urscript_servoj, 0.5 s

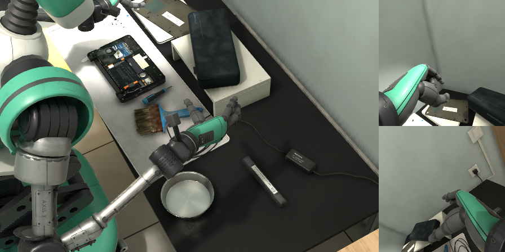R joints -4 28 15 137 61 -27 55, 534 -194 334, 45 87 -21, 88 -47 -3, 96, tips 15 -12 123, 21 106 124, 4 106 125, -13 107 122, -28 104 102. L joints 6 52 -9 133 -40 -62 112, 580 327 279, 75 5 -66, -49 -62 -61, 16, tips 15 -24 125, 15 -68 126, 6 -43 74, -10 -40 66, -21 -39 60. Torso joints 6. Camera 126 -988 1412, 24 56 -79, 88 -47 -6
servoj([-0.0774, 0.4918, 0.2560, 2.3969, 1.0728, -0.4695, 0.9615]) # right
rq_move(0) # right
set_thumb([0.015, -0.012, 0.123]) # right
set_index([0.021, 0.106, 0.124]) # right
set_middle([0.004, 0.106, 0.125]) # right
set_ring([-0.013, 0.107, 0.122]) # right
set_little([-0.028, 0.104, 0.102]) # right
servoj([0.1094, 0.9095, -0.1628, 2.3147, -0.6985, -1.0896, 1.9562]) # left
rq_move(212) # left
set_thumb([0.015, -0.024, 0.125]) # left
set_index([0.015, -0.068, 0.126]) # left
set_middle([0.006, -0.043, 0.074]) # left
set_ring([-0.010, -0.040, 0.066]) # left
set_little([-0.021, -0.039, 0.060]) # left
set_torso([0.006])

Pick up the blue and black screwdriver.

servoj([0.1455, 1.2677, -0.2521, 2.2688, -0.3905, -0.7517, 1.6627]) # left
rq_move(218) # left
set_thumb([0.015, -0.027, 0.124]) # left
set_index([0.015, -0.067, 0.126]) # left
set_ring([-0.010, -0.040, 0.067]) # left
set_little([-0.020, -0.039, 0.060]) # left
